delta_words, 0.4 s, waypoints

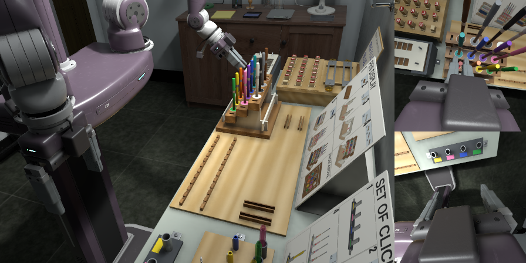R -234 364 402, 0 100 0, -35 0 -94, 94. L 124 473 1103, 65 73 -22, -37 5 -93, 13. Base. Camera 1459, -4 56 83, 100 8 0

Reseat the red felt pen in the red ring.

R right 0 L right 0 tipaway 0 close 3 B500500500
